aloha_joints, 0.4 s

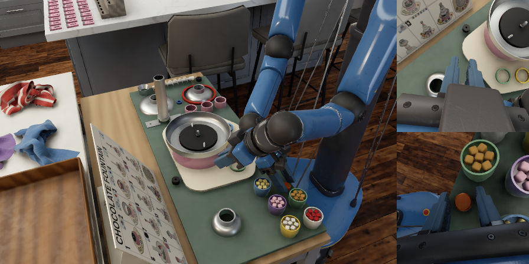R joints -45 29 47 42 -70 92, 366 268 38, -32 56 -76, 87 50 0, 42. L joints 20 15 100 39 -96 -59, 583 249 212, 43 -51 -75, -77 -64 0, 16. Torso joints 687. Base. Camera 845 814 835, -25 -72 -64, -93 36 -3
[0.349, 0.262, 1.740, 0.684, -1.678, -1.033, 0.17, -0.785, 0.502, 0.825, 0.731, -1.213, 1.608, 0.44, 0.687, 0.000, 0.000, 0.000]

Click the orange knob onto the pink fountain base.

[0.349, 0.262, 1.739, 0.684, -1.678, -1.033, 0.17, -0.786, 0.493, 0.840, 0.726, -1.214, 1.612, 0.00, 0.687, 0.000, 0.000, 0.000]
